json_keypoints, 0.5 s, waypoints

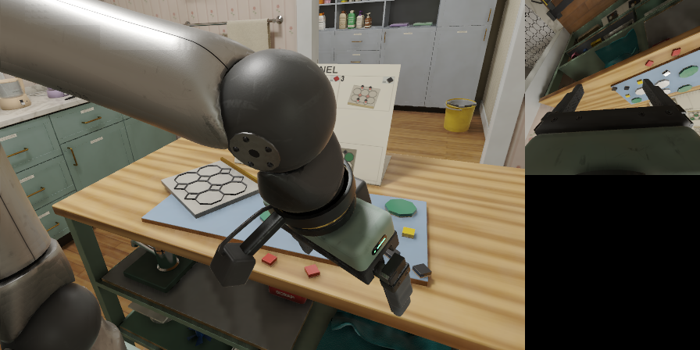R 187 -363 151, 42 -15 -90, 40 92 3, 110. Camera -94 -420 411, 78 43 -45, 46 -89 -7
{"arm": {"points": [136.3, -344.8, 258.0, 160.8, -423.0, 148.9, 212.3, -303.6, 152.4]}}

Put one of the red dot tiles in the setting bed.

{"arm": {"points": [136.3, -344.8, 247.0, 160.8, -423.0, 137.9, 212.3, -303.6, 141.4]}}
